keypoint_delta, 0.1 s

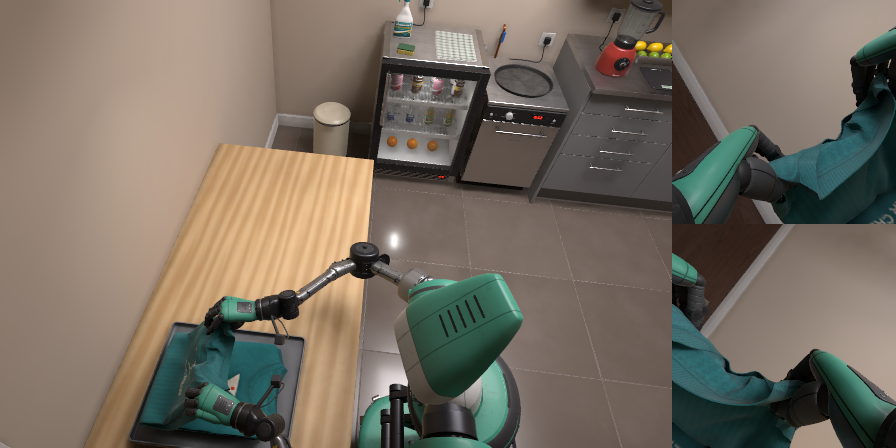R -284 1124 591, -72 67 -16, -67 -74 -7, 3, tips 16 32 126, 21 51 126, 2 49 125, -12 46 121, -27 49 109. L -289 1129 418, -67 68 29, 66 73 -20, 3, tips 16 -34 125, 20 -53 126, 6 -52 126, -13 -47 122, -28 -49 110. Base. Camera 1364, 4 75 66, 100 -5 0

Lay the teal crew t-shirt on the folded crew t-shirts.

R518519500495493500501499500t504544478i498478490m503491494r501498499l500500500 L518520498493492504499498502t504460480i499524489m499511494r500501500l500499500 B500500500
